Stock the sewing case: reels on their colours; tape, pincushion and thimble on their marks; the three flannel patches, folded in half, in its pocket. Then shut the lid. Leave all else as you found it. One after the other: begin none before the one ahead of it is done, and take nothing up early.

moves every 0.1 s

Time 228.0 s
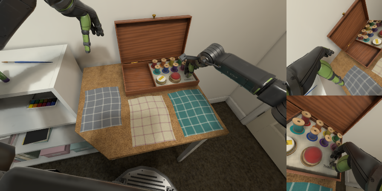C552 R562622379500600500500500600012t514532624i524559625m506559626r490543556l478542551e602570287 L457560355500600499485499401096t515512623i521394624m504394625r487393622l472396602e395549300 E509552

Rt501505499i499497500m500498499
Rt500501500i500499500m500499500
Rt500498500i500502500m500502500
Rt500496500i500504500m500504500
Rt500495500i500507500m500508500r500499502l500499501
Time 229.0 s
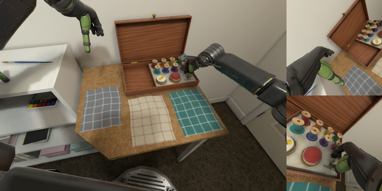C552 R562622379500600500500500600025t515527625i524566625m506567626r490541563l478540557e602570287 L457560355500600499485499401096t515512623i521394624m504394625r487393622l472396602e395549300 E509552

Rr500500502l500500502
Rr500500502
hold
Rr500499501l501500501
hold
R500499498
hold
hold
R500499499
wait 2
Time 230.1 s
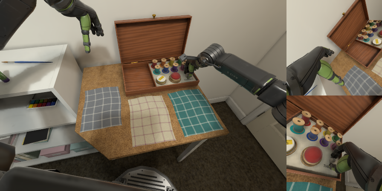C552 R562622378500600500500500600025t515527625i524566625m506567626r490540566l479540559e602571287 L457560355500600499485499401096t515512623i521394624m504394625r487393622l472396602e395549300 E509552

Lr500501500
Li501500500m501500500r500518501l500505503
Li502500500r500547490l503533506
Li502500500m502500500r502562461l507560489
Lr503544450l507557460
Lr502518458l502529455
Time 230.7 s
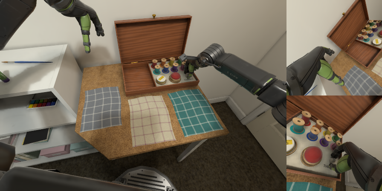C552 R562622378500600500500500600025t515527625i524566625m506567626r490540566l479540559e602571287 L457560355500600499485499401096t515512623i523395624m506394625r489453597l477446601e395549300 E509552

Ll501505470
Lr500500494l500499491
Rt500497500i500503500m500503500 Lt500496501i501506501m500505500r500500497l501500496
R500495499 L502501497t500488501i501515501m500512500
R500490499 L503505495i500514501m500512500
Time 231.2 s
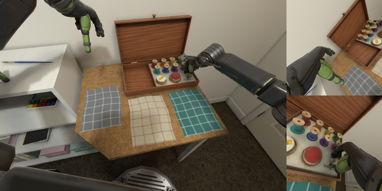C552 R562622378500600500500500600027t515526625i524568625m506568626r490540566l479540559e602570287 L457560355500600499485499401096t515510624i524399625m506397625r490460567l479461561e395550300 E509552

R501483499 L504509493t500487500i500511500m500512500
R500478498 L506512491t500488500i500511500m500512500
R498477495500499500500 L509515488t500487500i500511500m500512500
R496479490500497501500 L512517486t500487500i500511500m500512500
R494486483500494500500 L514518484t500489500i500512500m500512500
